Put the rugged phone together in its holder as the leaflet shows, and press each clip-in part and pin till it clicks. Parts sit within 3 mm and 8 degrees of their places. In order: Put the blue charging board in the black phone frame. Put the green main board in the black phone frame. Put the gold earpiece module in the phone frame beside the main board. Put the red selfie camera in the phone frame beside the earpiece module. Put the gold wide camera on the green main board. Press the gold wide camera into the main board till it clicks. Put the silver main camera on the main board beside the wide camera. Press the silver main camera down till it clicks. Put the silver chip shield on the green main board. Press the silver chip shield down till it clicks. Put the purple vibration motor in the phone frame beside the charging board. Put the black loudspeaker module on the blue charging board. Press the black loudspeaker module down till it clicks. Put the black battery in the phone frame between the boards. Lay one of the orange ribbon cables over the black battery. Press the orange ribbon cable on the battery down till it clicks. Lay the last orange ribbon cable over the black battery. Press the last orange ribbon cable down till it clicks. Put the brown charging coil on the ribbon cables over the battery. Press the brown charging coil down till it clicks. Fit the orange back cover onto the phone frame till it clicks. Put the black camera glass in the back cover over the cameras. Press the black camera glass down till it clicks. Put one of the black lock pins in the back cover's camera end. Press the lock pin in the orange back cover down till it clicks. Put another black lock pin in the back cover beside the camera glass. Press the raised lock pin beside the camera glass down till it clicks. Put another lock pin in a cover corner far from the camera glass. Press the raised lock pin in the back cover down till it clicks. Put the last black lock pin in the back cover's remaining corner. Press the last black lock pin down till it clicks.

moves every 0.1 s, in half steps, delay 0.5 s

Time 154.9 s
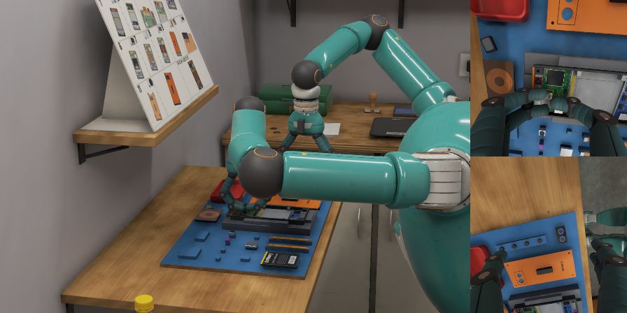C517 R541650711501600501591500459126t500425646i512574647m488574647e590577766 L502663668493600501597507479002t500511630i512490632m488494629e510613593

Lt500504500i500496500m500496500
Lm500494501
Li500498499
hold
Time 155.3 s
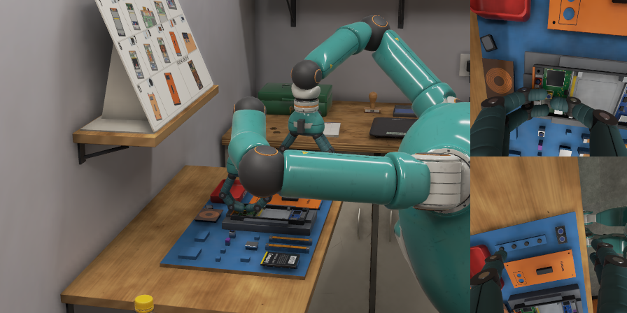C517 R541650711501600501591500459126t500425646i512574647m488574647e590577766 L502663668493600501598507479002t500511630i512490632m488494629e510613592

Lm500498501
hold
hold
hold
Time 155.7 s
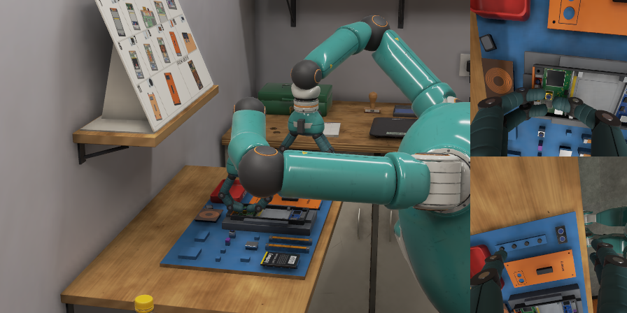C517 R541650711501600501591500459126t500425646i512574647m488574647e590577766 L502663668493600501598507479010t500515629i512486631m488489630e510613592

L497492501t500508500i500492500m500491500
L493486502499500497500t500511500i500489500m500488500
L482484509497500495500
L475490513499500491500
L475500511499500491500
L483508507
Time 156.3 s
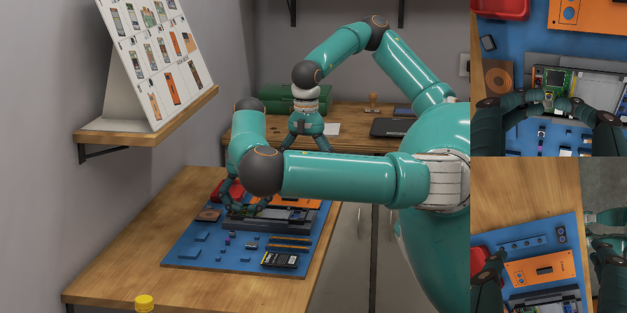C517 R541651711501600501591500459126t500425646i512574647m488574647e590577766 L502662668494600501598506479019t500519629i512483631m488483631e510612593

L492508504
L497504501500500500500
L500508500
L502514501
